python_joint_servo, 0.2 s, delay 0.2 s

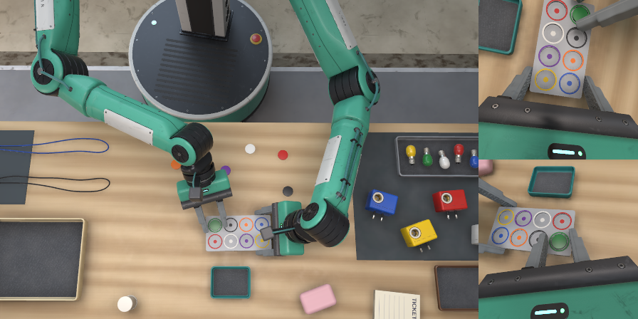R joints 72 -6 -72 71 -149 69 49, 719 222 32, 66 32 -67, 44 -90 0, 34. L joints 58 39 -32 71 82 -97 120, 718 331 19, 10 -53 -84, -98 -19 0, 80. Torso joints 467. Camera 812 293 1019, -25 -4 -97, -17 99 0
right.servo_j([1.249, -0.109, -1.264, 1.245, -2.606, 1.197, 0.864])
right.gripper.move(0.034)
left.servo_j([1.006, 0.675, -0.553, 1.237, 1.425, -1.697, 2.100])
left.gripper.move(0.080)
torso.move(0.467)

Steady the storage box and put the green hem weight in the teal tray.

right.servo_j([1.245, -0.102, -1.265, 1.249, -2.608, 1.190, 0.863])
right.gripper.move(0.028)
left.servo_j([1.006, 0.675, -0.553, 1.236, 1.424, -1.696, 2.099])
left.gripper.move(0.071)
